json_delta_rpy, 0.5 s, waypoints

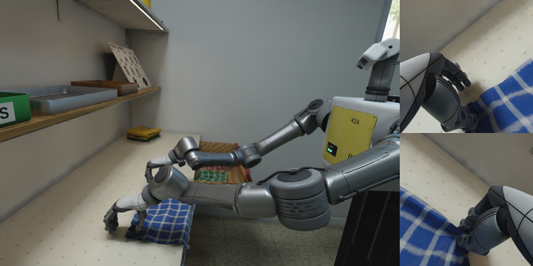R 833 -152 827, 21 -1 -98, 98 -7 21, 0, tips 16 36 134, 25 51 135, 7 54 137, -12 52 131. L 865 133 823, 15 -2 -99, -98 9 -15, 53, tips 13 -16 134, 25 -86 135, 7 -85 135, -12 -86 131. Base. Camera 681 741 1313, -5 -96 -26, -100 3 7

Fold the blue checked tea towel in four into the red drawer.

{"right": {"position": {"x": 0.0, "y": 0.0, "z": -0.7}, "rotation": {"roll": 0.1, "pitch": -0.1, "yaw": 0.0}, "thumb": {"thumb_x": 1.0, "thumb_y": 12.1, "thumb_z": -3.8}, "index": {"index_x": -2.0, "index_y": -6.4, "index_z": -3.0}, "middle": {"middle_x": -1.3, "middle_y": -6.7, "middle_z": -2.7}, "ring": {"ring_x": 0.0, "ring_y": -0.1, "ring_z": 0.0}}, "left": {"position": {"x": -17.4, "y": 0.5, "z": -4.5}, "grip": 0.52, "thumb": {"thumb_x": -0.6, "thumb_y": 1.4, "thumb_z": -0.2}, "index": {"index_x": 0.0, "index_y": 0.5, "index_z": 0.0}, "ring": {"ring_x": 0.0, "ring_y": -0.5, "ring_z": 0.0}}}
